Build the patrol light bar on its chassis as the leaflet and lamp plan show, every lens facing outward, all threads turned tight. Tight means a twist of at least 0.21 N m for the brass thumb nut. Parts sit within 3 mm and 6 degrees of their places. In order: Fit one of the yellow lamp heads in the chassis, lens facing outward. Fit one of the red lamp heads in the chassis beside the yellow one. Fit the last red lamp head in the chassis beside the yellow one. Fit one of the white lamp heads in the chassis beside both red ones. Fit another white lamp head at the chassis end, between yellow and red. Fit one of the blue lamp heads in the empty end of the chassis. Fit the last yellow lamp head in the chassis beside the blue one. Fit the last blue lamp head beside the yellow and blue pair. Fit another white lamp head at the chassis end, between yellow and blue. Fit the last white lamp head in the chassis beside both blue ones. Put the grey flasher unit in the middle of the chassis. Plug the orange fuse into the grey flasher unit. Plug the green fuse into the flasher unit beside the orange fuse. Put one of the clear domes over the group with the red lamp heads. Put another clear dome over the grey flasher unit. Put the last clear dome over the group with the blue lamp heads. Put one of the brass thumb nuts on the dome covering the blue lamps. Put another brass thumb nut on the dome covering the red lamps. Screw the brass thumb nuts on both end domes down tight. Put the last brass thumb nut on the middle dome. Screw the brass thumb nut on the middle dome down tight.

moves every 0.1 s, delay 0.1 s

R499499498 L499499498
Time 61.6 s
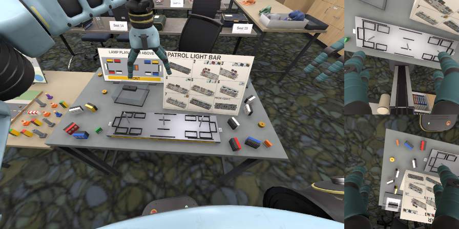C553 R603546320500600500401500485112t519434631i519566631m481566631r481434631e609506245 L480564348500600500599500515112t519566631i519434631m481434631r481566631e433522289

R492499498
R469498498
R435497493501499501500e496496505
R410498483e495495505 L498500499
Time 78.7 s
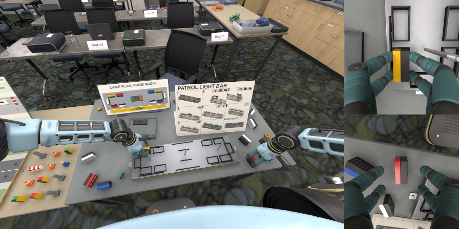C553 R603655302500600500406500466052t519467631i519535632m481534631r481465632e624542257 L463658313525597504514501401020t519517630i519481631m481481630r481518630e395561278

R500520499500499500500t500512500i500487500m500488500r500513500
R500516499t500512500i500487500m500487500r500513500
Rt500505500i500494500m500494500r500506500
Rt500501500i500499500m500494500r500506500
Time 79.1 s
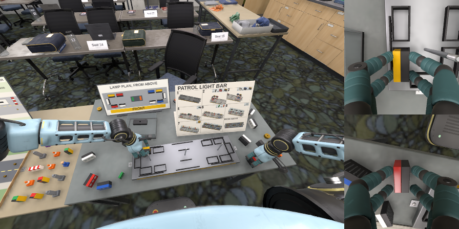C553 R603662302500600500406500465024t519481631i519521632m481521631r481479632e624548258 L463658313525597504514501401020t519517630i519481631m481481630r481518630e395561278

Rt500505498i500491497m500493497r500508497
Rt500510496i500484494m500486494r500515494
Rt500514494i500478491m500480491r500521491
Rr500520492
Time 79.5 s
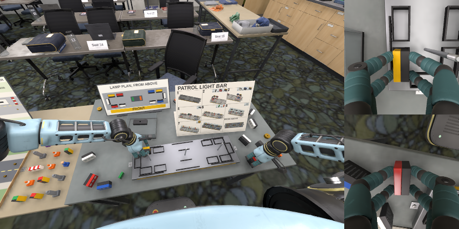C553 R603663302500600500406500465020t519483631i519520631m481519631r481482631e624549258 L463658313525597504514501401020t519517630i519481631m481481630r481518630e395561278

R499500499r500519492
hold
hold
L499500499
Lt500490497i500520492r500484494
hold
hold
L499500499
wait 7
R496493499500499500500 Lt500491497i500516494m500515494r500487495
R492484500500498500500 Lt500497499i500506498m500506498r500495498
R481470501501494500500 L499501499t500501500i500499500m500499500r500501500
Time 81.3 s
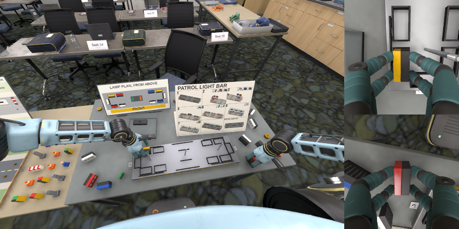C553 R602662302500600500406500465020t519483630i519520631m481518631r481482631e624549258 L463657313525597504514500401021t519518630i519481631m481482630r481519630e395561278

R469458502500490500500 L499501498t500503500i500497500m500497500r500503500
R455450504500485500500 L496496496500499500500t500505500i500495500m500495500r500504500
R445446506500482500500 L491489493500496501500t500508500i500493500m500492500r500507500
R437445507500480500500 L478480486500488501500
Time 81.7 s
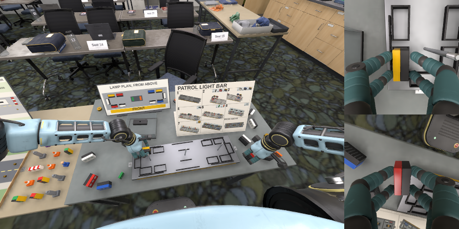C553 R592649303500600500411500454020t519483630i519520631m481518631r481482631e624542257 L462657313525597504515500401029t519522630i519477631m481477631r481522630e395561278

R434446506500478500500 L464474478499480502500m500496500
R432446506500477500500 L448473468499472502500
R432446506500477500500 L437475461499465502500
R432447507500478500500 L430482457499461502500e455497411
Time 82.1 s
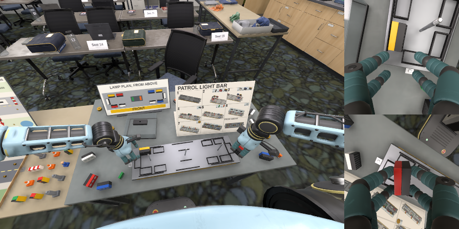C553 R570631305501600500425501434020t519483630i519520631m481518631r481482631e624545258 L450649306522597509537500407039t519528630i519472631m481472631r481527631e385556268

R432449507500478501500e473581546 L427490455499459501500
R431459508500477501500e457577558 L426501455500459500500
R431472508500477500500e447556565 L426509456500459500500
R429494508500476500500e444535564 L430518458501461499500
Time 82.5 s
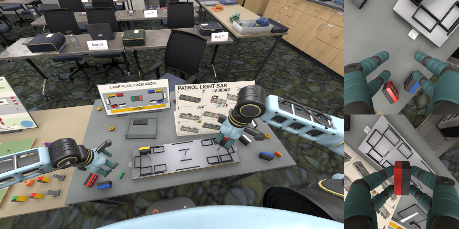C553 R548616309500600500444500417020t519483630i519520631m481518631r481482631e618569271 L426646292516597518575500433039t519528630i519472631m481472631r481527631e372556237

R429513508500476500500e444520557 L437522462501465499500e505494436
R429529508500476500500e443519546 L452521469501473499500e506493459
R429539508501476500500 L467517478501482500500e504493478
R429544507501476501500 L482510487501490501500
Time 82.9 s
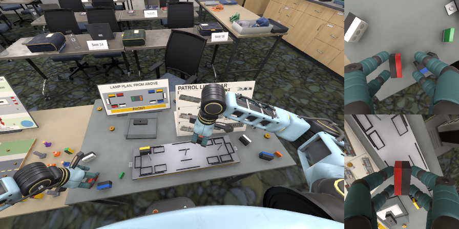C553 R525620312501600499468499405020t519483630i519520631m481518631r481482631e600580291 L407653281510597524594499466039t519528630i519472631m481472631r481527631e373555214

R429547507501476501500 L492505494
R429548506501476501500
R431548507501477502500
R436547506501479502500
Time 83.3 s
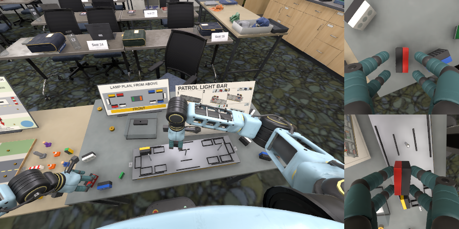C553 R501636314502600499495499400020t519483630i519520631m481518631r481482631e578588299 L404655279507597525596500471039t519528630i519472631m481472631r481527631e374554211

R444544505501481502500t500512496
R458536503501486502500
R472526502501490502500
R486515501
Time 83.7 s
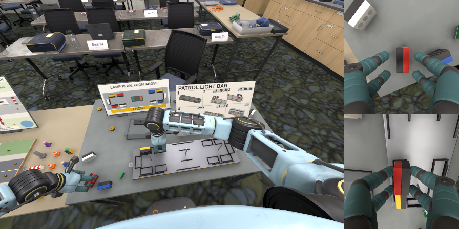C553 R484650316501600499515499401020t519483630i519519631m481518631r481482631e559591300 L404655279507597525596500471039t519528630i519472631m481472631r481527631e374554211

hold
hold
hold
hold
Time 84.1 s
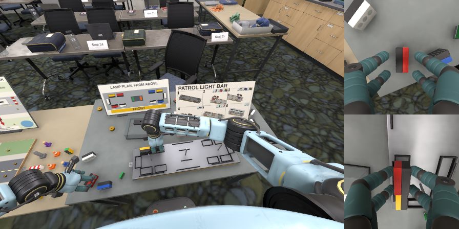C553 R481653317500600500519499402020t519483631i519519631m481518631r481482631e556592300 L404655279507597525596500471039t519528630i519472631m481472631r481527631e374554211

hold
hold
R502500499 L502499499
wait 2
L502499500
hold
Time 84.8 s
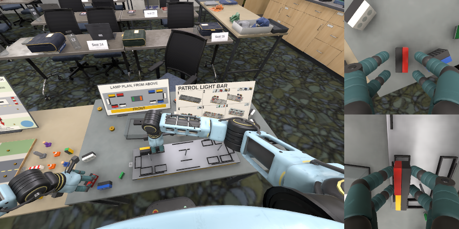C553 R481653317500600500518500402020t519483631i519519631m481518631r481482631e556592300 L404655279507597525596500471039t519528630i519472631m481472631r481527631e374554211

hold
hold
R502501499
R503503499
R503506499
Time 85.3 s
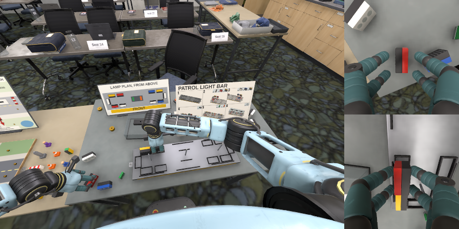C553 R481653317500600500518500402020t519483631i519519631m481518631r481482631e556592300 L404655279507597525596500471039t519528630i519472631m481472631r481527631e374554211

R503507500
R502509500
R501509499500499500500
R501509499
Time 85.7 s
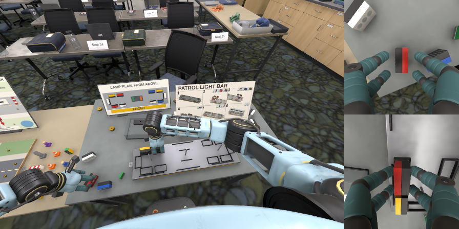C553 R482655317500600500518500402020t519483631i519519631m481518631r481482631e556593299 L404655279507597525596500471039t519528630i519472631m481472631r481527631e374554211

R501507499
hold
hold
hold
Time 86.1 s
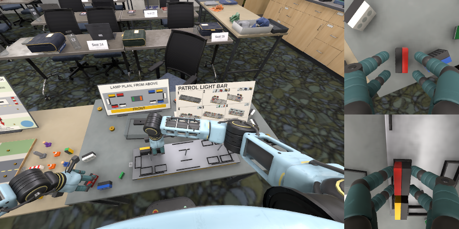C553 R482658317500600499519499402020t519483630i519519631m481518631r481482631e556593299 L404655279507597525596500471039t519528630i519472631m481472631r481527631e374554211

L501504499
L501509499
L501516499
L501520500
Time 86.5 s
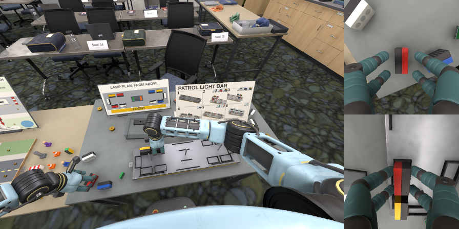C553 R482658317500600500519500402020t519483630i519519631m481518631r481482631e556593299 L404657279507597525596500471039t519528630i519472631m481472631r481527631e374554212

L501520500
L501517499
L501510499500500500500
hold
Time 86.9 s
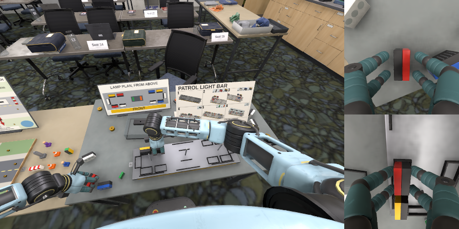C553 R482658317500600500519499402020t519483630i519519631m481518631r481482631e556593299 L404663279507597525596500471039t519528630i519472631m481472631r481527631e373556218

hold
hold
Lt500495500i500506500m500505500r500495500
Lt500489500i500512500m500511500r500489500
L501499499500499500500m500511500
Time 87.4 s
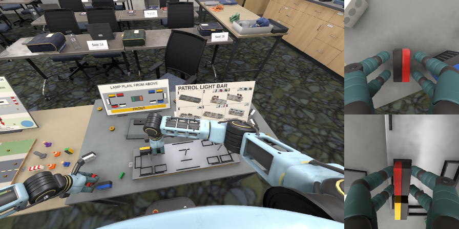C553 R482658317500600500519499402020t519483630i519519631m481518631r481482631e556593299 L404664279508597525596500471034t519525630i519475631m481474631r481525631e373556219

Lt500499500i500503500m500503500r500498500
Lt500497499i500508497m500508498r500493498
Lt500491497i500515494m500515495r500485495
Lt500488496i500518493m500518493r500482493
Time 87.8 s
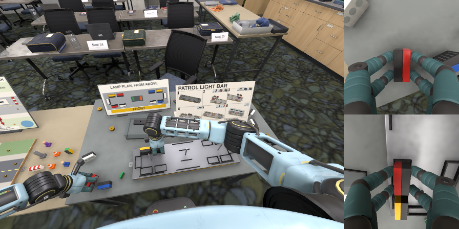C553 R482658317500600500519499402020t519483630i519519631m481518631r481482631e556593299 L404664279507597525596500472023t519520630i519481631m481481631r481520631e373556219

Lm500516493
hold
hold
R501501499t500506499i500489497m500490497r500510497 L501492500
Rt500501500i500501500m500501500r500501500 L503483500500501500500
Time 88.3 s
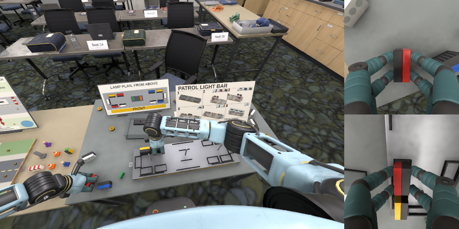C553 R482658317500600500519499402020t519483630i519519631m481518631r481482631e556593299 L404664279507597525596500472021t519519630i519482630m481482630r481519630e373556219

Rt500498500i500502500m500502500r500498500 L510469501499505500500
R501500499t500496500i500504500m500504500r500496500 L520458503499510501500
R501493499t500489500i500509500m500510500r500489500 L536452506499518501500
R503483499500501500500t500476500i500522500m500522500r500477500 L550452509498525502500
